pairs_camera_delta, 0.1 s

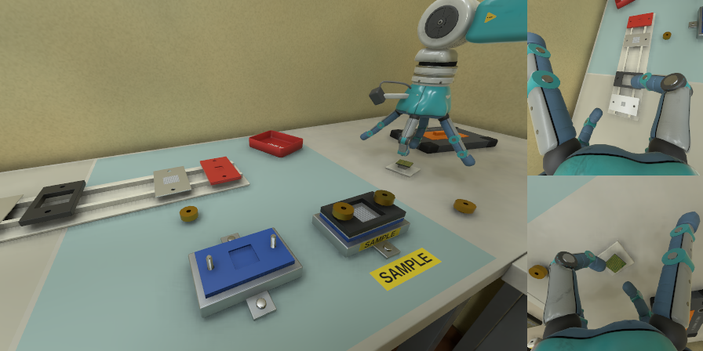R 289 -48 457, 0 88 48, 72 -34 61, 36, tips 0 -25 111, 92 0 112, 0 25 111, -93 0 111. L -376 -82 208, 44 26 86, 90 -4 -44, 59, tips 0 36 117, 96 0 108, 0 -36 116, -96 0 108. Base. Head -6 29. Camera 219, 0 -88 -48

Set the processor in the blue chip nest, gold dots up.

R: position x=+0 y=+4 z=+2 rotation rx=+0.1 ry=-0.1 rz=-0.1 thumb thumb_x=+0 thumb_y=+0 thumb_z=+0 index index_x=+3 index_y=+0 index_z=-3 middle middle_x=+0 middle_y=+0 middle_z=+0 ring ring_x=-3 ring_y=+0 ring_z=-3 | L: position x=+0 y=+0 z=+0 grip=-1 thumb thumb_x=+0 thumb_y=+0 thumb_z=+0 index index_x=+0 index_y=+0 index_z=+0 middle middle_x=+0 middle_y=+0 middle_z=+0 ring ring_x=+0 ring_y=+0 ring_z=+0 | base forward=+0 left=+0 turn_left=+0.0
